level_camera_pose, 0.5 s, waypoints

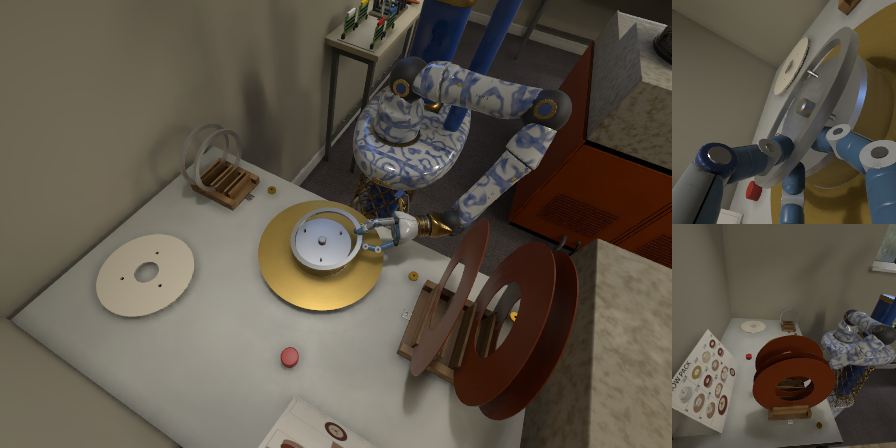R 125 700 457, -99 10 -11, 10 100 2, 18, tips 0 -1 143, 17 19 148, -17 19 148. Base. Camera 810, 7 82 56, 100 -8 0
R531675364401510489510600502018t500500500i500500500m500500500 B500500500

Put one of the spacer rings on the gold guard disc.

R531682364402517489517599502018t500515490i500491499m500491499
